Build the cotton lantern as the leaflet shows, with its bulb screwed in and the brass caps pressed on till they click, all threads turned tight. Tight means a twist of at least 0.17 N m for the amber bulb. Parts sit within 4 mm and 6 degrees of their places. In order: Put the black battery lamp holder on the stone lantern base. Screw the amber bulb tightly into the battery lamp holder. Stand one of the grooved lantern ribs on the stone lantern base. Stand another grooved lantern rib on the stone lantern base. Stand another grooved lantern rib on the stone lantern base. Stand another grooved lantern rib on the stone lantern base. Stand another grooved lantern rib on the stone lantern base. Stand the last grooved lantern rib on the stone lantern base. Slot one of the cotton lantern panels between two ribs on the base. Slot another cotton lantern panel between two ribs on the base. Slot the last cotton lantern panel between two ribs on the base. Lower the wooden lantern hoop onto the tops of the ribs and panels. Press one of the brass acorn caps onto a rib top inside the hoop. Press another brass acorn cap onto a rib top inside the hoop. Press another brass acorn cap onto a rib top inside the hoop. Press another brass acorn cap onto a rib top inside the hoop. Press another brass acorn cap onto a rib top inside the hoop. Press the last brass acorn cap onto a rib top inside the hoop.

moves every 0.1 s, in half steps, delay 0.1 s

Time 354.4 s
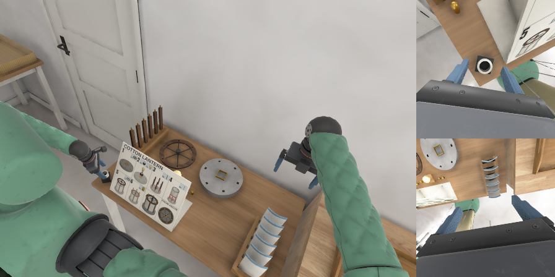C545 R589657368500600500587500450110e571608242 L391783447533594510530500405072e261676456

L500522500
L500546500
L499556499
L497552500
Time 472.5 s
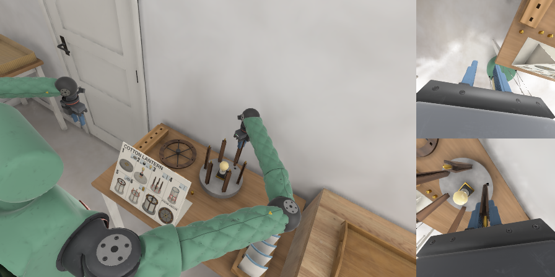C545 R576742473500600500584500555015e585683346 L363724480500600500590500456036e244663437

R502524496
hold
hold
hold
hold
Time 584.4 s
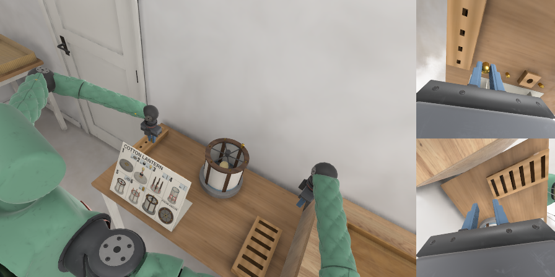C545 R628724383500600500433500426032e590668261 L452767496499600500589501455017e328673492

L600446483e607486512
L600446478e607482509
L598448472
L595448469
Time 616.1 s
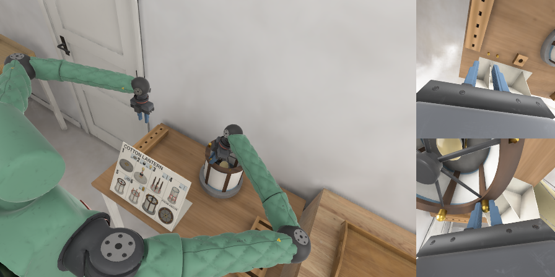C545 R532740445465594498505500400017e590690324 L441725493500600500589500455030e315656488

hold
hold
R500498497499500499515
hold
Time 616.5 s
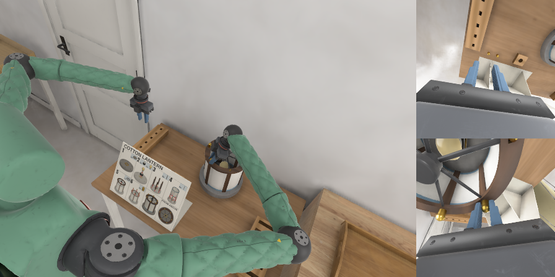C545 R532740444465594499505501400017e590690324 L440724492500600500589500455030e314656488

hold
R497496497
R497492497
R497472497
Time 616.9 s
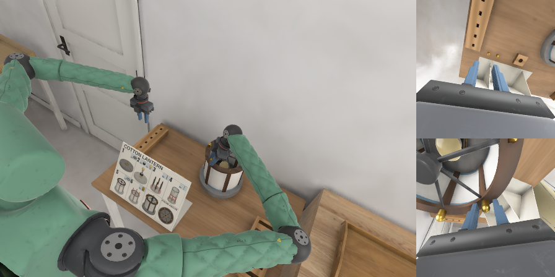C545 R532740444466594498505500400032e590690324 L441724492500600500589500455030e314656488

R493454498500500500506
R469470498500498500500
R439506498500496500500
R414538499500494500500
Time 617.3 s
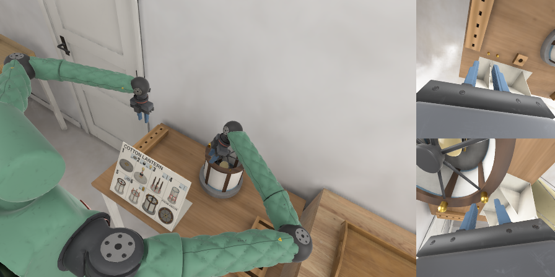C545 R530734444466594498506500400038e590688325 L441724492500600500589500455030e314656488

R404548500500492500500e480534550
R402554499500492500500e479534551
R400558498500490500500e476538554
R404558503500490500500e470544559
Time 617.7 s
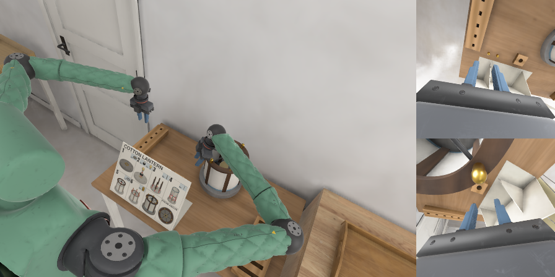C545 R511744444466594496511500401038e587694333 L440724493500600500589500455030e315656488

R405556510501492501500e465544566
R403558517501492501500
R407558524500492500500
R409556530500492500500
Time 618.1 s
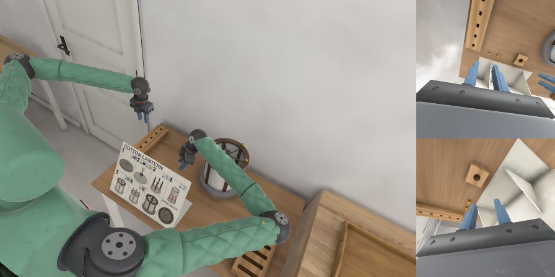C545 R491757446466594494517500401038e581702344 L440724492500600500589500455030e315656488

R411558536500492500500
R414560542500492500500
R418556546501492501500e437538580
R418558546503490500500
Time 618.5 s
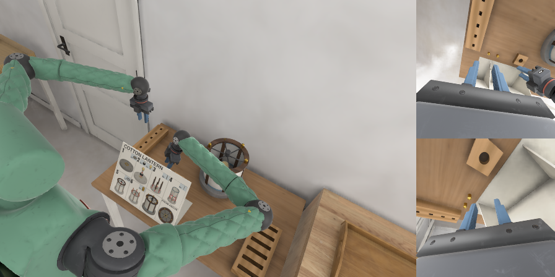C545 R471770455467594491523499403038e567713363 L440724493500600500589500455030e315656488

R422556548503492500500
R432552541501494499500
R443548535500494500500
R465542521
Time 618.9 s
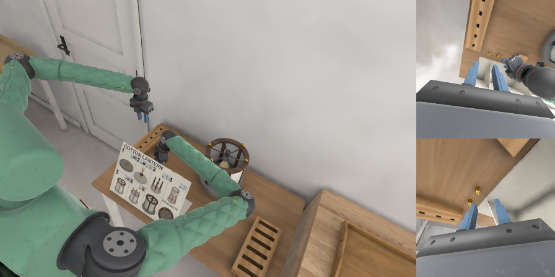C545 R455782465467594490529500404038e555720376 L440724493500600500589500455030e315656488

R485536508
R497522500e488508508
Re491502508
hold
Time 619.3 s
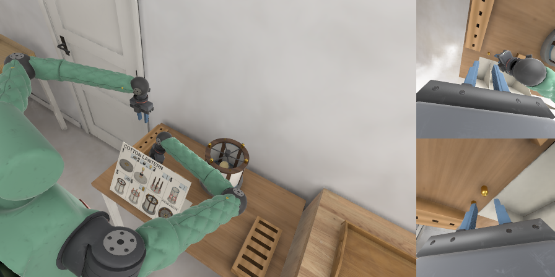C545 R452789467467594489530500405038e552722377 L440724493500600500589500455030e315656488

hold
hold
hold
R503496497
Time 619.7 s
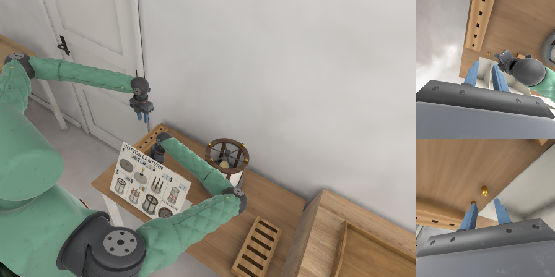C545 R452789467467594489530500405038e552722377 L440724493500600500589500455030e315656488

hold
hold
hold
R506524495500498500500
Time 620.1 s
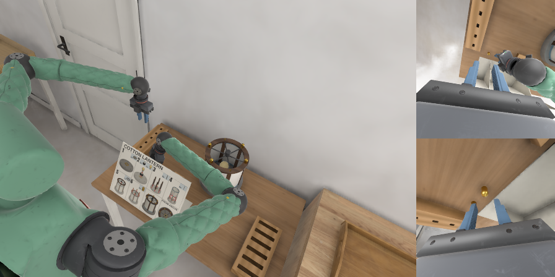C545 R452789467467594489530500405038e552722377 L440724493500600500589500455030e315656488

R512550495
R509554495
R503538497
R500520497
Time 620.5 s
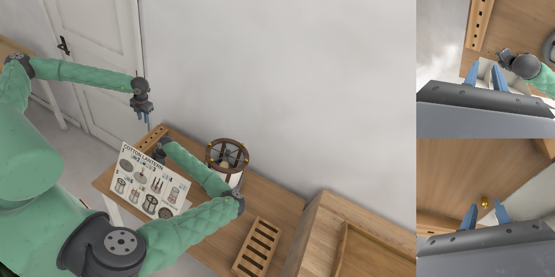C545 R454798466467594489531499405038e551726376 L440724493500600500589500455030e315656488

hold
hold
R500496497501500499462
hold
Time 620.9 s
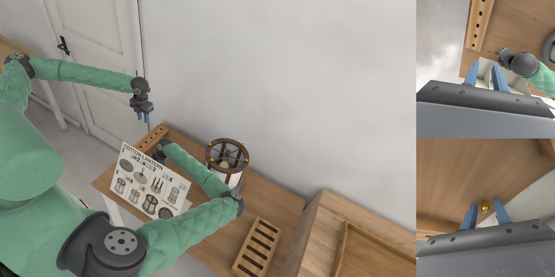C545 R454800466468594489531500405037e551727375 L440724493500600500589500455030e315656488

hold
hold
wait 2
R504476499
R510452502500504500500e508478509
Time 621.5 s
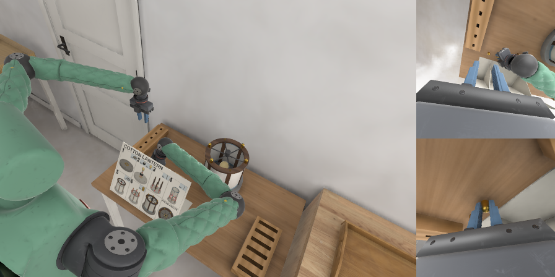C545 R454800466468594489531500405017e551726375 L440724493500600500589500455030e315656488

R526440509501508501500
R545440511501512501500
R560436508499516501500
R572426503500520500500
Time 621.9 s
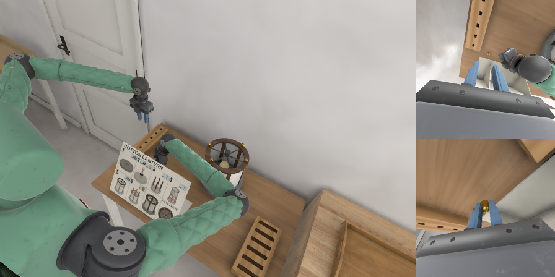C545 R460788468467594492525500403017e557720373 L440724493500600500589500455030e315656488

R578420503500520500500
R576420504500520500500e538458477
R576422510500520500500
R580422515500522500500
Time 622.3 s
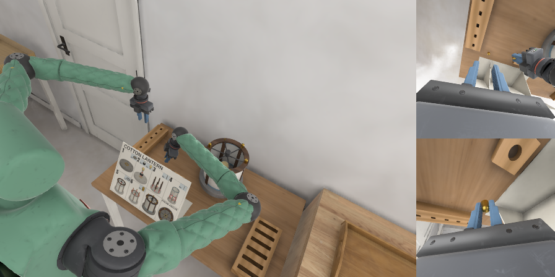C545 R474775469466594496512500401017e564714367 L440724492500600500589500455030e315656488

R583426518500522500500
R587426519500522500500
R586428515500522500500
R587428514500522500500e522462486
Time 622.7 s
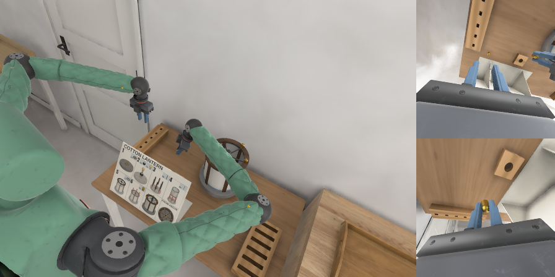C545 R491760473466594501496500400017e571706362 L440724493500600500589500455030e314656488

R587428514500520500500e521460487
R584430513500520500500e518462490
R588428515500522500500
R587430514500522500500
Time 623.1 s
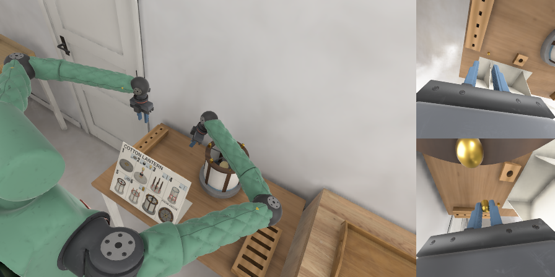C545 R511744477466594507479500402017e578695356 L440724493500600500589500455030e314656488

R591432515500522500500
R590436514500520500500
R596440514500522500500
R598448514501522499500
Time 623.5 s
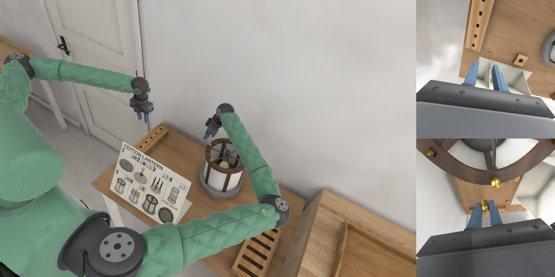C545 R529730481467594512465500406017e582689352 L440724493500600500589500455030e314656488

R596466514501520499500
R590484514500518500500e500488506
R567518510500516500500e497502508
R544542507501514499500
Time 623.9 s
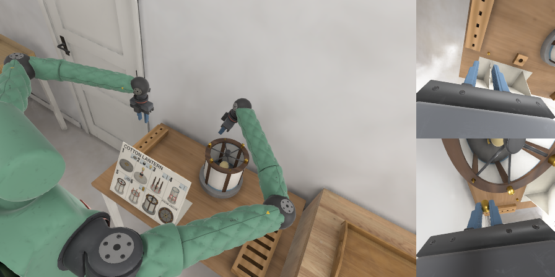C545 R546725484469594516453500412017e583686350 L440724492500600500589500455030e314656488

R520552501500510497500
R506538498
R497520497500502500500
hold
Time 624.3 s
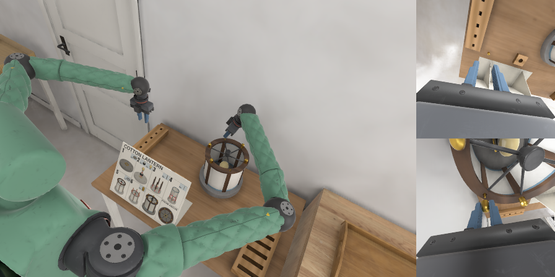C545 R553735485471594518447500415017e583690348 L440724493500600500589500455030e314656488

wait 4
R499496499
hold
hold
hold
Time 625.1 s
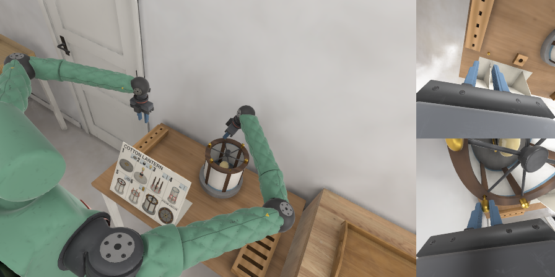C545 R552735485471594518447500415017e583690349 L440724492500600500589500455030e314656488

R499500499
R499504496
R499508496
R500508497
R500506497
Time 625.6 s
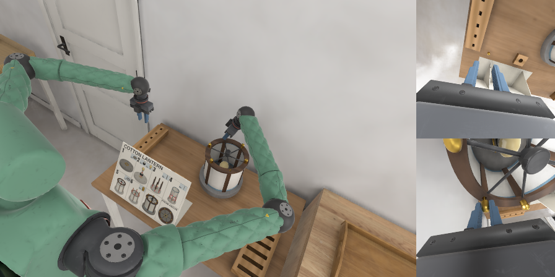C545 R552737485471594518447500415017e583691348 L440724492500600500589500455030e314656488

R500506497
R499508499
R499508499
R499508499
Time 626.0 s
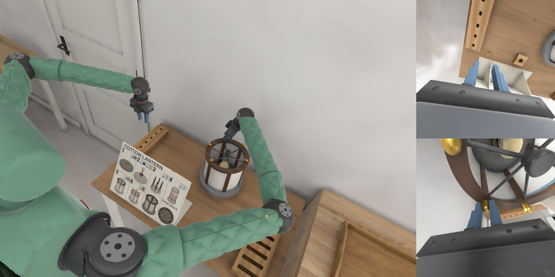C545 R552739485471594518447500415017e582692348 L440724492500600500589500455030e314656488

R500508497
R499510496
R500514497
R499518499
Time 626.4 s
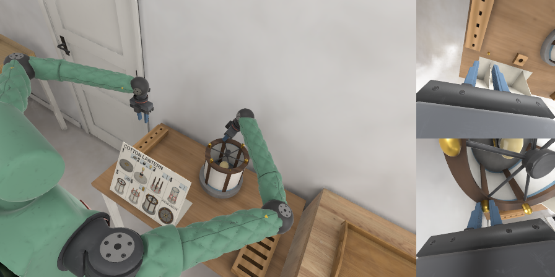C545 R552740485471594519447500415017e582692348 L440724492500600500589500455030e314656488

R499524499
hold
R501498499500500500500
R500498497
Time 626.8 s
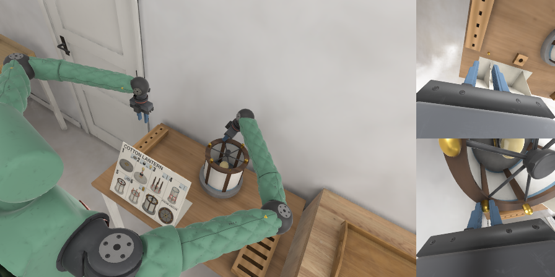C545 R552740485470594519447500415017e582693348 L440724492500600500589500455030e315656488

hold
hold
hold
hold
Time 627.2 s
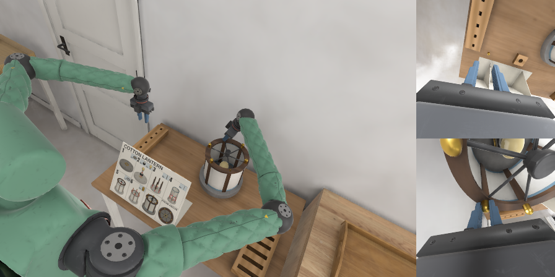C545 R552740485470594519447500415017e582693348 L440724493500600500589500455030e314656488

hold
R499498499500500500515
R499498499499500499500
hold
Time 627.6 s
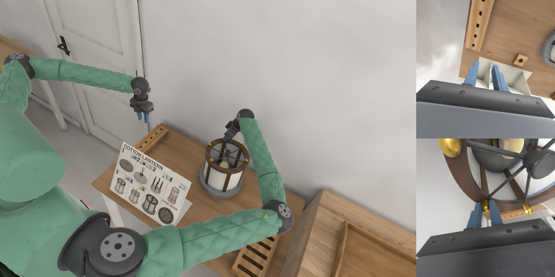C545 R552740485470594518447500415029e582693348 L440724492500600500589500455030e314656488

hold
L499498496500500500508
R499478496 L499508493501510499500
R499452496 L499522490503522497500
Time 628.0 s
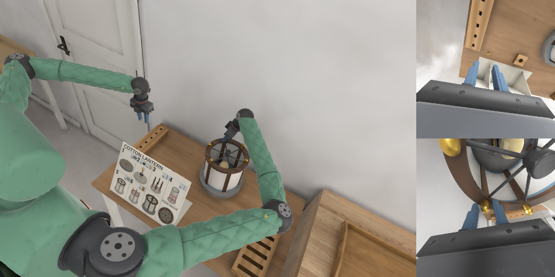C545 R552740485471594518447500415032e582693348 L440724492500600500589500454032e314656488

R507440481 L498534486506532498500
R514442458499500496500 L498542486507538496500
R524452431496500493500 L499542484506540495500
R531454411496498493500e525472443 L501544483505540493500
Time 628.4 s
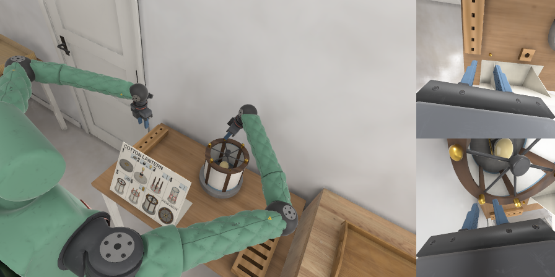C545 R554729480473595517447500415032e584689345 L440732490502600503576500435038e314659488

R535460401495498494500 L501544483505540493500
R537460397495498494500 L501546486505540493500
R537464397493500493500 L501546486505540493500e503524500
R537468400493500493500 L499544484505540493500e503520500
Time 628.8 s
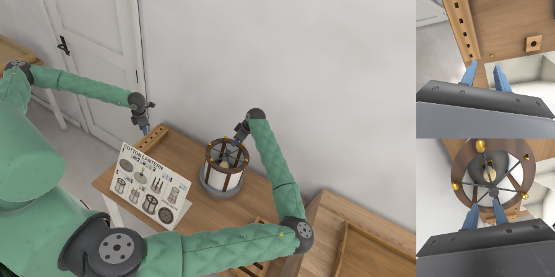C545 R562721460478596514447500415032e590683329 L441742487508600505554500416038e311664487

R536468399495498494500 L498544486505540493500e503518500
R536470396495498494500 L498548486502540493500
R537468397495500491500 L499544484502540493500
R536470399495500491500 L499544484500540492500
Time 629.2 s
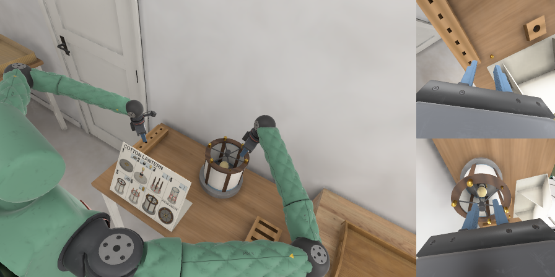C545 R571715436484598510448500415032e594677305 L441753484515599504524500403038e309669487

R534472400493498493500 L499544484500538492500
R536472396493498493500e500478422 L498546486500540492500
R536470396493498493500e498476419 L498546483500540492500
R534472397496500493500e493480423 L498544483500540492500
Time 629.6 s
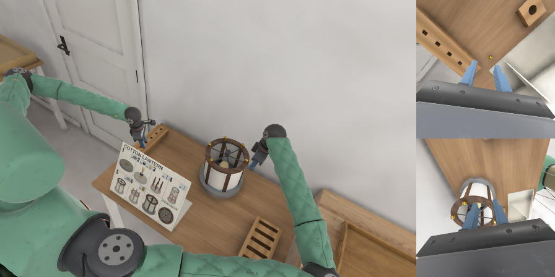C545 R578710418488599507448500414032e595673291 L441762481520598500499500400038e308673486

R534474400496500493500e490484423 L497544484499540493500
R534474400493500493500e489482421 L497546484498540491500
R534476397493498493500 L497546484498540491500
R536478396493498493500 L497546484498540491500
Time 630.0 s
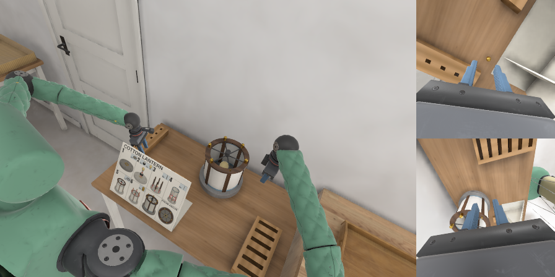C545 R585705397494600504449500414032e593668271 L441771478525597492471500404038e308676485

R533482401496500493500 L498544483496540493500
R529488415496500493500 L497544484496538493500
R521498436 L497542484496536493500e522522504
R514508455497500497500 L495538488496534496500
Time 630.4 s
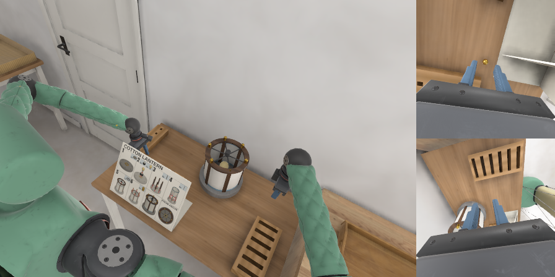C545 R592703378499600501449501414032e588664253 L441781475526595483445500416038e308682485

R506508476497500497500 L496534493497524497500
L498534494497514497500
L497522497
L499508499
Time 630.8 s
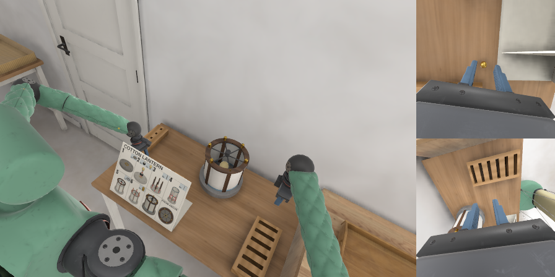C545 R594705374500600500449500414032e586663248 L441789473525594477433499426038e311686485

L497498500
hold
hold
hold
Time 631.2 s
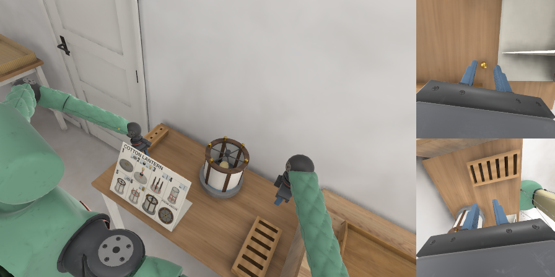C545 R594704374500600500449500414032e586663248 L441789473525594477433500426038e311686485

hold
R496498501 L496498501
hold
hold
hold
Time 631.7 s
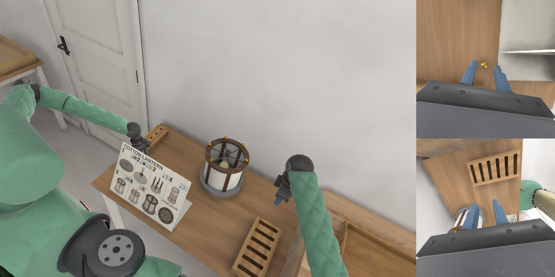C545 R594705374500600500449500414032e586663248 L440789474525594477433500425038e311686485

L499526499
L500552500500502500500
R497496500 L499558499e531526505
L500540500e525518504
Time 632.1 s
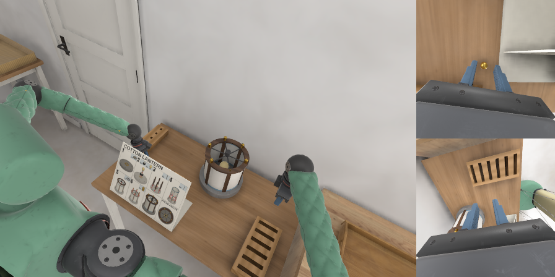C545 R594705374500600500449500414032e586663248 L441794473525594477433499426038e312689485

L497520500
hold
hold
L499498499500500500462
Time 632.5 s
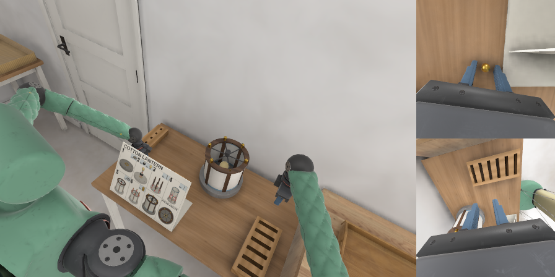C545 R594705374500600500449500414032e586663248 L441800474525594477433499426038e314690485

hold
hold
hold
hold
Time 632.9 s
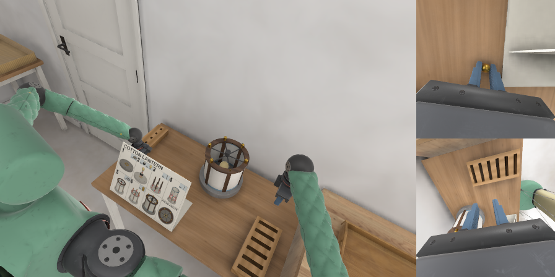C545 R594705374500600500449500414032e586663248 L441800474525594476433499426017e314691485

hold
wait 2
L500460497
L506424495
L519400488
